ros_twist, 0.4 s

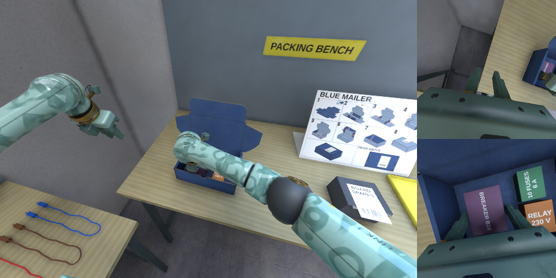R 520 118 884, 36 -5 -93, -16 -99 -1, 81. L 482 405 1051, 35 -1 -94, -1 -100 0, 29. Base. Head 9 43. Camera 138 14 1407, 72 12 -68, 16 -99 0

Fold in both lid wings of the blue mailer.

right_twist: {linear: {x: 0.000, y: -0.020, z: 0.179}, angular: {x: 0.00, y: -0.01, z: 0.07}}
right_gripper: {position: 0.044}
left_twist: {linear: {x: 0.135, y: -0.121, z: 0.058}, angular: {x: 0.00, y: 0.00, z: -0.66}}
left_gripper: {position: 0.044}
cmd_vel: {linear: {x: 0.000, y: 0.000}, angular: {z: 0.000}}
head: {pan: 0.00, tilt: 0.00}
